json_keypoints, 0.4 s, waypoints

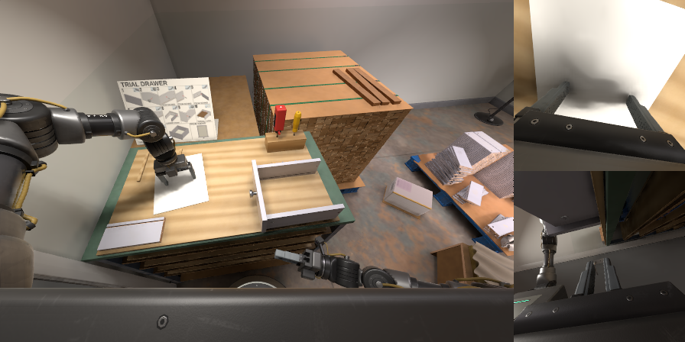R 252 -71 910, 24 97 0, 0 0 -100, 17. L 549 329 914, 1 1 -100, 30 -95 -1, 104. Base. Head 0 52. Camera 123 0 1515, 62 0 -79, 0 -100 0
{"right": {"points": [222.9, -187.8, 909.4, 251.6, -71.3, 928.1, 251.7, -71.2, 891.0]}, "left": {"points": [547.9, 328.4, 1033.8, 567.5, 270.2, 913.4, 529.8, 388.6, 914.2]}, "base": [0.0, 0.0, 0.000], "head": [0.000, 0.909]}

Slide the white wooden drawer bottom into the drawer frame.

{"right": {"points": [223.7, -187.9, 909.4, 252.5, -71.4, 928.0, 252.5, -71.3, 890.9]}, "left": {"points": [551.2, 285.5, 1027.3, 585.1, 234.4, 906.9, 517.5, 338.5, 907.6]}}
